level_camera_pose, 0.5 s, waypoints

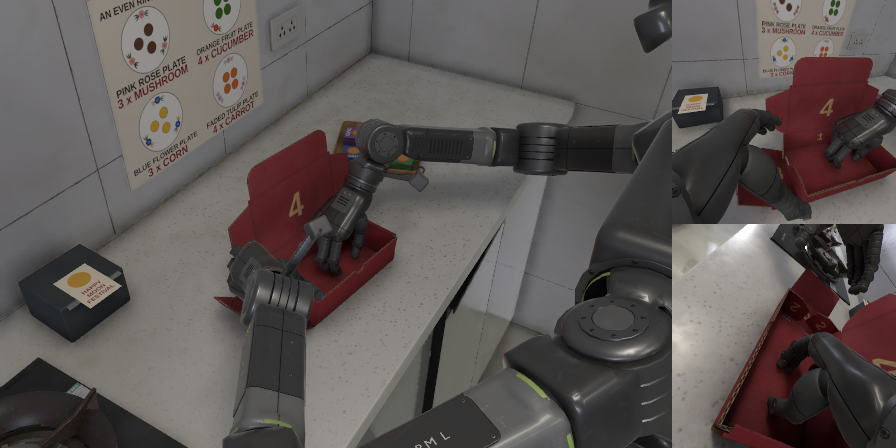R 16 761 863, 0 100 1, -68 1 -74, 38, tips 15 18 124, 24 71 124, 7 71 124, -10 41 64, -22 40 58. L -74 655 718, 34 73 59, 78 13 -61, 96, tips 15 17 120, 21 -111 121, 4 -111 122, -13 -112 119, -28 -109 99. Base. Camera 777, 0 62 79, 100 0 0
R504690466500600501432501426038t500500500i500500500m500500500r500500500l500500500 L482664430534573559578513439096t500500500i500500500m500500500r500500500l500500500 B500500500

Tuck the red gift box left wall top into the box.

R505694466502600501432502426039t500503500i500502501m500502501 L481664430535573559578513439096l500500501
